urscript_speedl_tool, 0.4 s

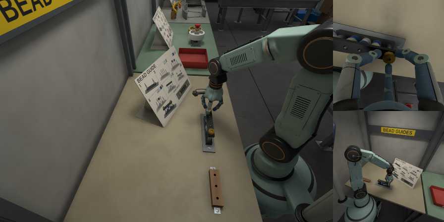R 218 602 606, 0 100 0, 39 0 92, 36, tips 0 -26 147, 22 13 146, -22 13 146. Base. Camera 703, -1 71 70, 100 1 0

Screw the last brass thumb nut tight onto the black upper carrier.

speedl(in_tool([-0.001, 0.002, 0.000, -0.01, 0.01, -2.11]), a=5)
rq_move(191)
set_thumb([0.000, 0.000, 0.000])
set_index([0.000, 0.000, 0.000])
set_middle([0.000, 0.000, 0.000])
set_base([0.000, 0.000, 0.000])
